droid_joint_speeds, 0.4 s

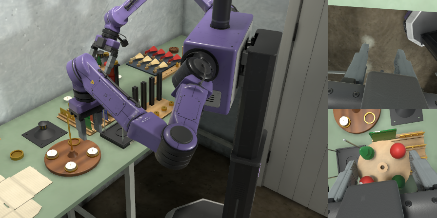R joints 128 22 46 101 -28 -34 -23, 521 18 252, 16 54 -82, 96 -28 0, 88. L joints 122 107 74 129 -35 -138 50, 329 431 271, 0 0 -100, -43 -90 0, 46. Torso joints 799. Base. Camera -191 1256 986, 27 -79 -55, -94 -34 2

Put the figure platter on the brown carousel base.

[0.00, 0.00, 0.00, 0.00, 0.00, 0.00, 0.00, 0.17, 0.00, 0.00, 0.00, 0.00, 0.00, 0.00, 0.00, 0.51, 0.000, 0.045, 0.005, 0.598]
